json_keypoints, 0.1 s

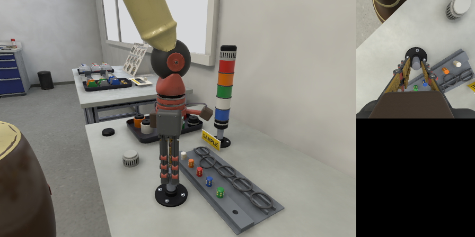R 413 -266 79, 0 0 -100, 84 55 0, 34. Camera 93 -549 405, 71 58 -39, 63 -77 1
{"arm": {"points": [413.3, -266.4, 199.2, 390.4, -281.0, 79.3, 435.4, -251.8, 79.1]}}

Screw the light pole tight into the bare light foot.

{"arm": {"points": [413.6, -266.5, 198.7, 404.7, -271.8, 78.7, 421.6, -261.0, 78.7]}}
